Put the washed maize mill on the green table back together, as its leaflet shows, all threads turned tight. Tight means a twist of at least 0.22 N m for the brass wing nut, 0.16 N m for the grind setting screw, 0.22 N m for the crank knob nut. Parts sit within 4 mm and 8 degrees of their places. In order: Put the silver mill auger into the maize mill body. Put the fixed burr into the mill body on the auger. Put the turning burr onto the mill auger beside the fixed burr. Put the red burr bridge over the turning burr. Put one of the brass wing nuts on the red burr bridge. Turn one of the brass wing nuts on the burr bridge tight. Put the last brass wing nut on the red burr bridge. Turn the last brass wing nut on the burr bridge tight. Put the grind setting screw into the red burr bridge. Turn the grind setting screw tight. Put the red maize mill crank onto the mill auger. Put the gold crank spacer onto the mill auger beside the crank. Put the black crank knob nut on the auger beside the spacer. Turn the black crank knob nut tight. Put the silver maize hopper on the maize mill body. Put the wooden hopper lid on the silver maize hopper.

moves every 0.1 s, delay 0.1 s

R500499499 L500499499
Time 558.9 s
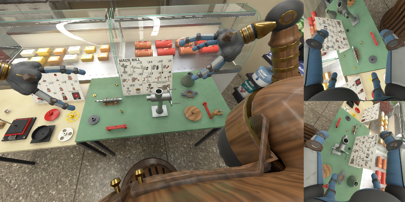C555 R544584368429568515521501598195t500390679i609500679m500609679r391500679e638614306 L398600341555578530540507409195t500610679i610500679m500390679r390500679e332611243

R500500499 L500500499
Re498500499 Le502500500
R500500498e497500498 Le503499498
Re496499497 L500500498e503498497
Re495499495 Le504497496
Re494498494 Le506496495
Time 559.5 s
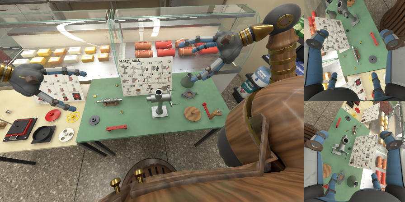C555 R544587368429568514521501598195t500390679i609500679m500609679r391500679e637617305 L398603341555578530540507409195t500610679i610500679m500390679r390500679e333613242

Re492498493 Le506495495
Re492498493 Le507495495
Re492497492 Le507494495
Re491496492 Le507494494
Re491496492 Le507493494
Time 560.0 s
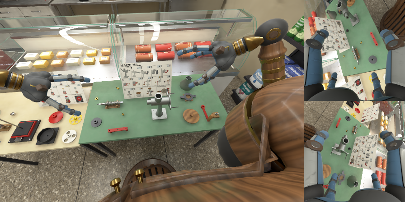C555 R544597368428568515521501598195t500390679i609500679m500609679r391500679e633626300 L398613341555578530540507409195t500610679i610500679m500390679r390500679e337620239

Re491496492 Le508493494
Re491495492 Le507493495
Re492495494 Le506493496
Re494496495 Le505494497
R500498499e495496497 L500498499e504495498
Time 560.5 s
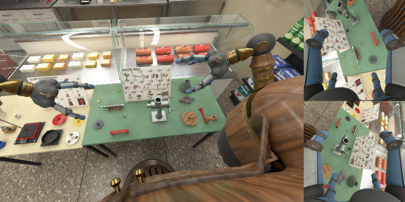C555 R544607368428568514521501598195t500390679i609500679m500609679r391500679e628635295 L398624341555578530540507409195t500610679i610500679m500390679r390500679e341627235

Re497497498 Le503496499
hold
hold
hold
hold
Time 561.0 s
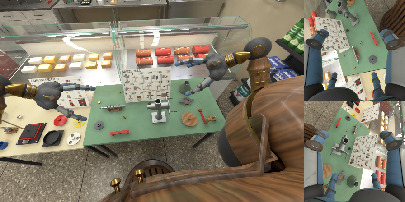C555 R544611368429568514521501598195t500390679i609500679m500609679r391500679e626637293 L398627341555578530540507409195t500610679i610500679m500390679r390500679e342629234

Rt500505500i495500500m500495500r505500500 L500499498
Rt500510500i490500500m500490500r510500500
Rt500511500i489500500m500489500r511500500
Rt500509500i489500500m500489500r511500500
Rt500506500i489500500m500489500r511500500
Rt500505500i489500500m500489500r511500500
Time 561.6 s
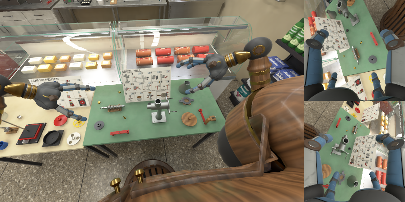C555 R544611368429568514521501598171t500404679i595500679m500595679r405500679e626637293 L398627341555578530540507409195t500610679i610500679m500390679r390500679e342629234

Rt500506500i489500500m500489500r511500500
Rt500507500i489500500m500489500r511500500
Rt500508500i489500500m500489500r511500500
Rt500508500i489500500m500489500r511500500
Rt500509500i489500500m500489500r511500500
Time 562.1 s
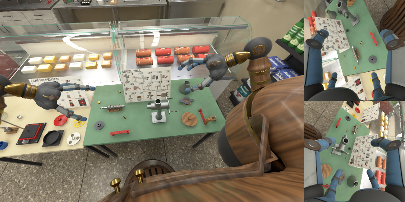C555 R544611368429568514521501598143t500415679i578500679m500578679r422500679e626637293 L398627341555578530540507409195t500610679i610500679m500390679r390500679e342629234

Rt500509500i489500500m500489500r511500500
Rt500509500i488500500m500488500r512500500
Rt500509500i488500500m500488500r512500500
Rt500510500i488500500m500488500r512500500
Rt500511500i487500500m500487500r513500500
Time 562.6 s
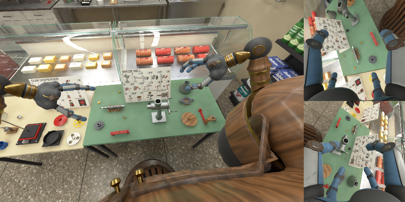C555 R544610368429568514521501598111t500429679i560500679m500560679r440500679e626637293 L398627341555578530540507409195t500610679i610500679m500390679r390500679e342629234

Rt500512500i494500500m500494500r506500500
Rt500512500i494500500m500494500r506500500
Rt500513500
Rt500507498i487500497m500487497r513500497
Rt500502500i499500500m500499500r501500500
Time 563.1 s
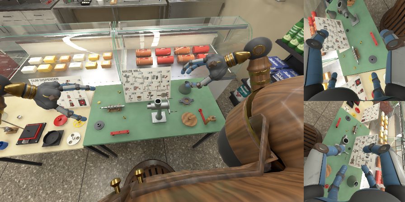C555 R544610368429568514521501598080t500449679i549500679m500549679r451500679e626637293 L398627341555578530540507409195t500610679i610500679m500390679r390500679e342629234

Rt500501500i502500500m500502500r498500500
hold
Rt500502500
hold
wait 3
R500499497
